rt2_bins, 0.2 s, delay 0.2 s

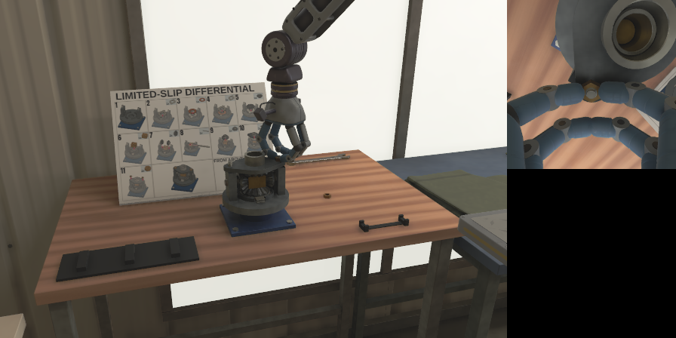R 676 415 139, 0 0 -100, 83 55 0, 11, tips 18 -13 130, 18 14 130, -18 5 129, -18 -5 129. Base. Camera -239 705 496, 90 -21 -37, -24 -97 -2

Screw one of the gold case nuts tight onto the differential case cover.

0 126 127 128 128 128 94 255 128 128 128 128 128 127 128 128 128 128 128 128 128 128 128
